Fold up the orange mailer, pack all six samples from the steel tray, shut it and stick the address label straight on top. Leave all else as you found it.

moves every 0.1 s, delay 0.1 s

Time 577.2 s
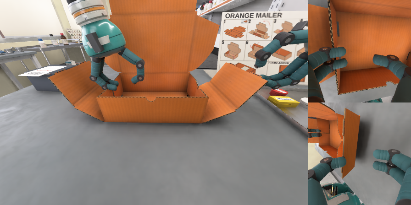C535 R567524308430569517571569513045t500468630i512530631m488531631e638456235 L485532314526596507596474495044t500531629i512470631m488471631e401469277 E500534

R483534498500501500500
R473519501
R468502502
R468490502
R469485502
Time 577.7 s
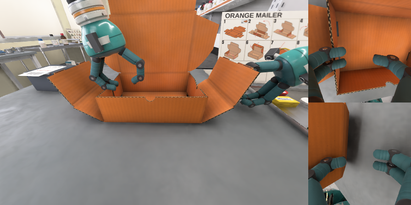C535 R555534307430569517571569512045t500468630i512530631m488531631e635460243 L485532314526596507596474495045t500531629i512470631m488469631e401469277 E500534

R468485502500501499500t500500499e490489517
R465482502500501496500
R462480502500502492500
R464486503499503486500
R467493503499505481500
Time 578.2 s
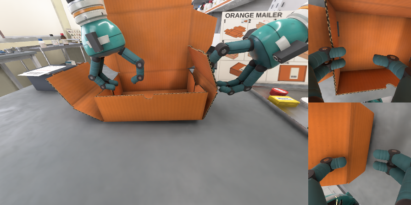C535 R536525308436575519577563511045t500469629i512530631m488531631e626450256 L484532314526596507597474495046t500531629i512469631m488468631e401469277 E500534

R475500504499506478500e458470536 Lm500495503
R487507504499506475500t500499501e456475533
R495514504500506475500t500500501i500499500m500499500e457484529 Lm500494503
R497521503501506478500
R497518503501505485500t500500501
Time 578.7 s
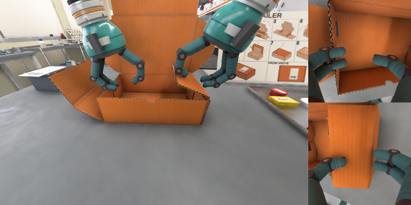C535 R528529309475594522597525502044t500469629i512530631m488530631e603440273 L485533314526596507596474495044t500531629i512469631m488471631e402469277 E500534

hold
R500503501t500500502
Lm500492502
R500502501500500499500
Lm500492502
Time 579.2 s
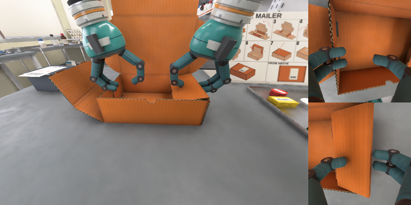C535 R528532309485596523599516499043t500469630i512530631m488530631e600440275 L485533314526596507596474495044t500531629i512469631m488471631e402469277 E500534

R499501501 Lm500491503
hold
R500506501502501497500t500502500i500499500m500499500
R500513501506502491500t500505498i500496499m500496499
R501517501511503489500t500509496i500492497m500492497 Lm500491503
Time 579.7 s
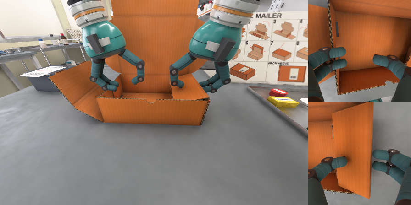C535 R528534309489596526599512499041t500471630i512529631m488529631e596441277 L485533314526596507596474495045t500531629i512469631m488470630e401469277 E500534

R501517502516504491500m500493498
R502515501518503494500t500504499i500496499m500496499
R501512501517501497500t500502501i500497500m500497500e488514509
R501510501514500499500t500502501i500497500m500497500e492513507
R502509500509500499500t500504500i500496500m500496500
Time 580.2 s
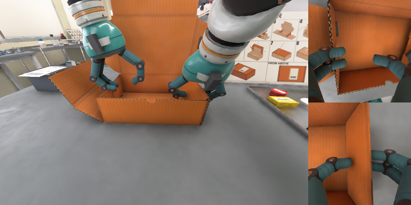C535 R530540310502585552600500496028t500478627i512523629m488523629e589446282 L485532314526596507596474495045t500531629i512469631m488470630e402469277 E500534

R502508500505501500500t500505500i500495500m500495500 Li500499501
R502508500t500506499i500495499m500495499
R503509500t500506499i500494499m500495499 Lm500490504
R504510501t500506499i500494499m500494499
R504511500t500507498i500494499m500494499
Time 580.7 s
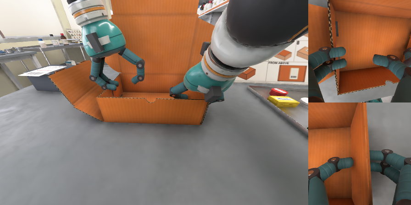C535 R531543310502581558600501495020t500481627i512519628m488519628e589450283 L485532314526596507596474495045t500531629i512469631m488470630e402469277 E500534

R504510500t500508498i500494499m500494499
R503509500499500499500t500508498i500494499m500494499
Rt500509497i500494499m500494499
R502507500t500509497i500494499m500494499
Rt500509497i500493499m500493499 Li500499500
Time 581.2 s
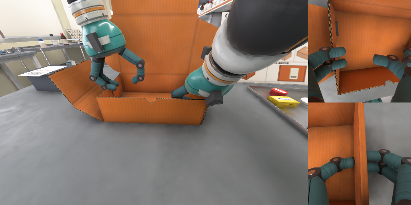C535 R531544310502582558600501496014t500484627i512515628m488515628e590451283 L485532314526596507596474495045t500531629i512469631m488470630e402469277 E500534

Rt500510496i500492498m500493498
Rt500510496i500492498m500492498 Lm500489504
Rt500511495i500491497m500491497
hold
Rt500512494i500490496m500490496
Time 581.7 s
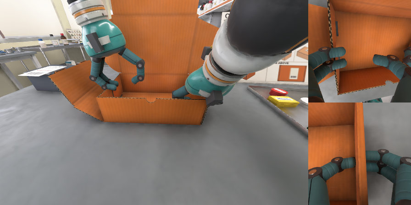C535 R532544310502582558600500496011t500486627i512514628m488514628e590451283 L485532314526596507596474495045t500531629i512469631m488470630e402469277 E500534

hold
hold
Rt500513493i500489496m500489496
hold
Li500500501m500489505
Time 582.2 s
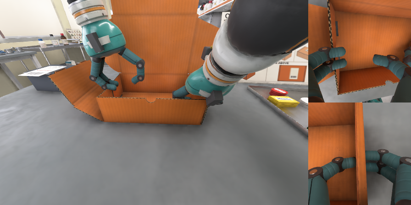C535 R532544310502582558600500496009t500487627i512514628m488514628e590450283 L485532314526596506596474495045t500531629i512469631m488470630e402469277 E500534

Rt500514492i500488496m500488495
hold
R500511501t500509495i500492498m500492497
R500515501t500506497i500495499m500495499 Li500500499m500489504
R500518501t500503499i500496499m500496500
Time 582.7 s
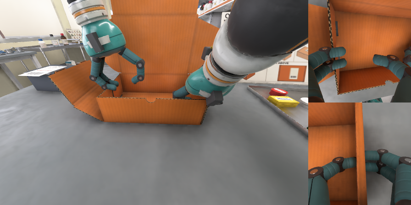C535 R532545310503581558600500495008t500488627i512513629m488513628e590451283 L485532314526596507596474495045t500531629i512469631m488470631e402469277 E500534

R500519500t500502500i500497499m500497500
Rt500500501i500498500m500498500
R500517501t500499501
Ri500498500m500498500 Li500500501
Rt500499501m500498500 Lm500489504
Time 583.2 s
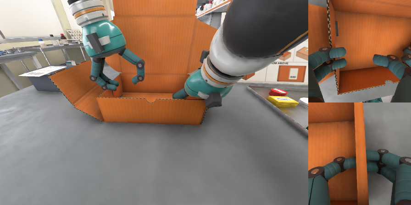C535 R532546310502584554600500495008t500489627i512514629m488514629e590451283 L485532314526596506596474495045t500531629i512470630m488469631e402469277 E500534

Rt500499501i500498500m500499500
Li500498502
Rt500499500
Rt500499500
Rt500500499m500498499 Lm500491503
R502507502t500506497i500493497m500493497
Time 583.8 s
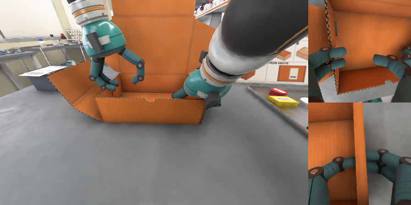C535 R531546310502584554600501495009t500488628i512514630m488514630e590451283 L485532313526596507597474495045t500531629i512470630m488468631e402469278 E500534

R503503502t500511493i500489494m500489494 Lm500492503
R502503502t500512492i500488493m500488493
R501503502t500513492i500486493m500487493 Li500497502m500493503
Rm500487493
R500501501500500500500m500486493 L500501501500500500500m500494503
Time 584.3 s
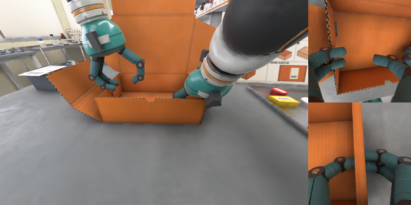C535 R532546310503584555600500495004t500491627i512512630m488512630e590451283 L485532313526596507597474495045t500531629i512470631m488468631e402468277 E500534

Rt500514491i500486492 Lm500494502
Rm500486492 Lm500496501
Li500500499m500499499
Lm500501499
L499503500i500501499m500501499
